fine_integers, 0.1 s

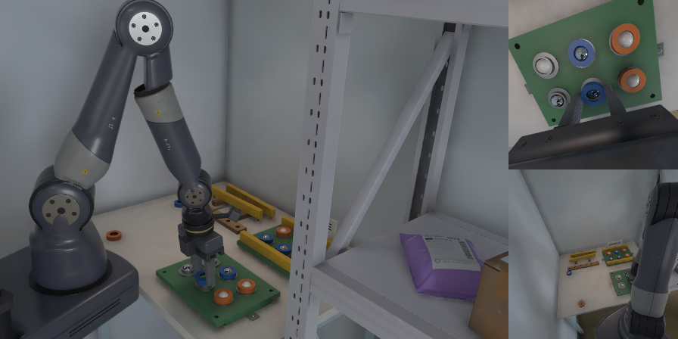R 272 -185 851, 11 -4 -99, -31 -95 0, 40. Base. Camera -501 -753 1481, 81 47 -36, 52 -85 5
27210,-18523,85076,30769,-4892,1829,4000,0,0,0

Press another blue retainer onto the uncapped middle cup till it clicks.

27236,-18579,84676,30734,-4871,1936,69,-16,6,0
